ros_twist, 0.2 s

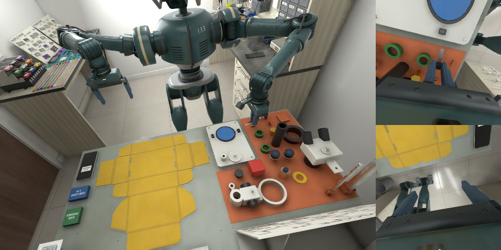R 320 -358 246, 0 0 -100, 0 -100 0, 110. L 443 211 59, 0 1 -100, -100 1 0, 14. Base. Camera 960 -92 667, -69 1 -73, 15 98 -14

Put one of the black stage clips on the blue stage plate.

right_twist: {linear: {x: 0.000, y: 0.000, z: 0.000}, angular: {x: 0.00, y: 0.00, z: 0.00}}
right_gripper: {position: 0.110}
left_twist: {linear: {x: 0.019, y: -0.214, z: 0.025}, angular: {x: -0.02, y: -0.01, z: 0.00}}
left_gripper: {position: 0.000}
cmd_vel: {linear: {x: 0.000, y: 0.000}, angular: {z: 0.00}}
